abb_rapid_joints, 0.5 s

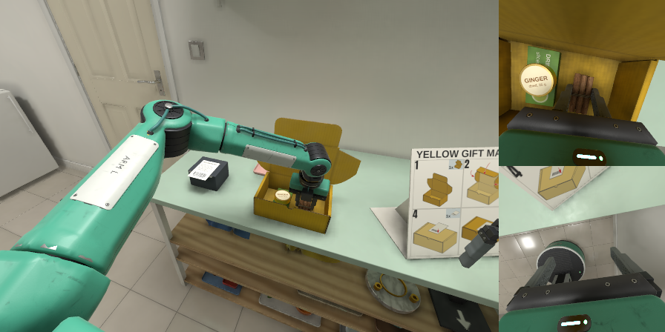R joints 101 67 -88 118 -81 99 -129, 487 -340 164, 0 0 -100, 0 -100 0, 110. L joints 101 16 -112 84 92 -67 68, 669 29 33, 20 0 -98, 0 -100 0, 38. Torso joints 493. Base. Head 21 34. Camera 138 29 532, 77 29 -57, 35 -94 0
T_ROB_R: MoveAbsJ [100.5,67.4,-87.6,117.9,-80.7,98.7,-128.7], vmax, fine, tool0;
T_ROB_R: g_MoveTo 110.0;
T_ROB_L: MoveAbsJ [100.9,15.7,-112.5,84.4,91.5,-67.5,68.4], vmax, fine, tool0;
T_ROB_L: g_MoveTo 37.8;
Set_torso [493.2];
Set_base [0.0,0.0,0.0];
Set_head [20.5,34.4];

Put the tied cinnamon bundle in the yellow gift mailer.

T_ROB_L: MoveAbsJ [99.8,15.5,-112.8,84.2,90.5,-66.8,69.0], vmax, fine, tool0;
T_ROB_L: g_MoveTo 24.8;
